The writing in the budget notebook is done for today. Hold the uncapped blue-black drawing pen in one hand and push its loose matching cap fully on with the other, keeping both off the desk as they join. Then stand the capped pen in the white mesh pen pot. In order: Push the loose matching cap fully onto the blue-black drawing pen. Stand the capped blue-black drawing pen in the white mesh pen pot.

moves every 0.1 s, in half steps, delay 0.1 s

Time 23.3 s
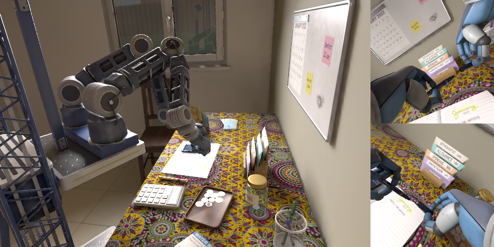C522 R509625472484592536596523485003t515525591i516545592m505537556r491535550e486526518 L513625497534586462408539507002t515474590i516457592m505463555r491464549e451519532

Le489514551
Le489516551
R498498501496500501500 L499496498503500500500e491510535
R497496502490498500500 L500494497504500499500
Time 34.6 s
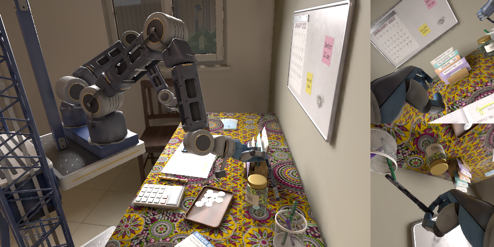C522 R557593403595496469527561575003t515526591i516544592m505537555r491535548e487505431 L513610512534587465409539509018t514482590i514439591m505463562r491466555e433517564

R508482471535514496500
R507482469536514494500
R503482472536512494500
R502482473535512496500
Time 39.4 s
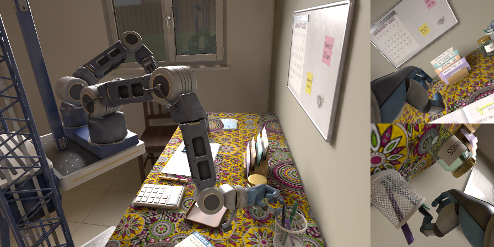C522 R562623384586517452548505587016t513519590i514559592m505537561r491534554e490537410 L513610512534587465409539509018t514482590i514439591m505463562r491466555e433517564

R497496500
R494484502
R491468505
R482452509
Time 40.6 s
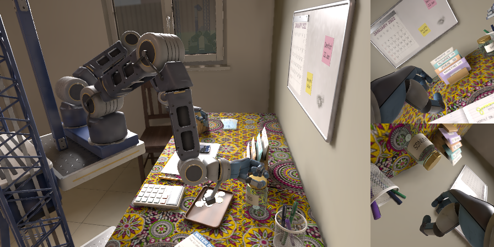C522 R552603390586518451549505587016t514520591i514559592m505536562r491534555e483515414 L513610512534587465409539509018t514482590i514439591m505463562r491466555e433517564

hold
hold
hold
hold
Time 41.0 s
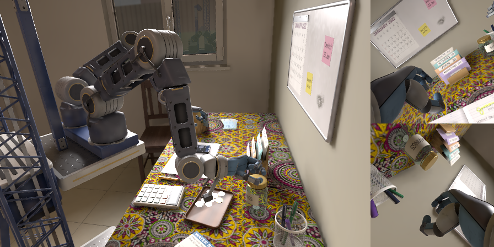C522 R550602391586518451548505587016t514520591i514559592m505536562r491534555e483514414 L513610512534587465409539509018t514482590i514439591m505463562r491466555e433517564

hold
hold
hold
hold
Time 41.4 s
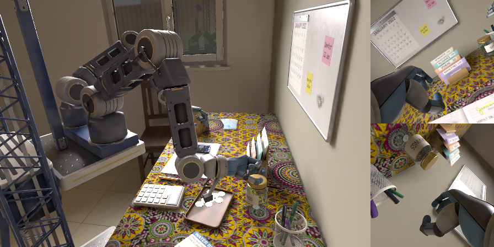C522 R550602391586518451548505587016t514520591i514559592m505537562r491534555e483514414 L513610512534587465409539509018t514482590i514439591m505463562r491466555e433517564

hold
hold
hold
hold
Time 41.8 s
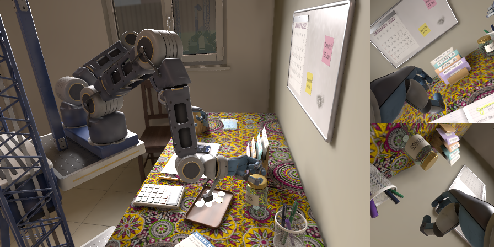C522 R550602391586518451548505587016t514520591i514559592m505537562r491534555e483514414 L513610512534587465409539509018t514482590i514439591m505463562r491466555e433517564

done
